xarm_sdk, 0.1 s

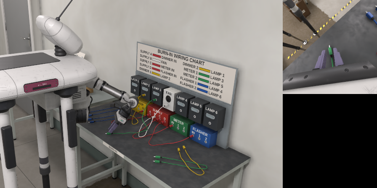R 540 134 32, -50 31 -81, 52 85 1, 24. Camera -460 -1277 922, 62 70 -35, 76 -65 4
arm.set_servo_cartesian([540.0, 133.9, 31.5, 179.5, -36.0, 148.6])
arm.set_gripper_position(183)

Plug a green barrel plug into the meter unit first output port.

arm.set_servo_cartesian([539.6, 134.3, 22.6, 179.5, -36.0, 148.1])
